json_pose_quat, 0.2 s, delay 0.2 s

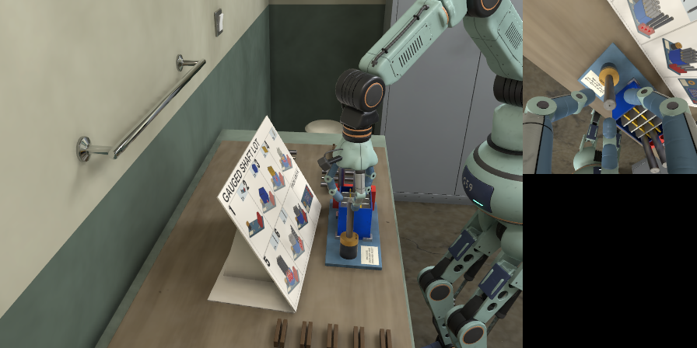R 521 215 177, 0 -1 -100, -8 -100 1, 40, tips 0 -28 146, 24 14 147, -24 14 147. Base. Camera 873 1107 750, -15 -87 -47, -98 18 -3
{"arm": {"position": [0.521, 0.215, 0.177], "rotation": [0.003, 0.999, -0.038, 0.002], "gripper": 0.040, "thumb": [0.000, -0.028, 0.146], "index": [0.024, 0.014, 0.147], "middle": [-0.024, 0.014, 0.147]}, "base": [0.000, 0.000, 0.000]}

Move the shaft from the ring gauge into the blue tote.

{"arm": {"position": [0.523, 0.216, 0.173], "rotation": [0.003, 0.999, -0.038, 0.003], "gripper": 0.028, "thumb": [0.000, -0.023, 0.146], "index": [0.017, 0.010, 0.147], "middle": [-0.017, 0.010, 0.147]}}
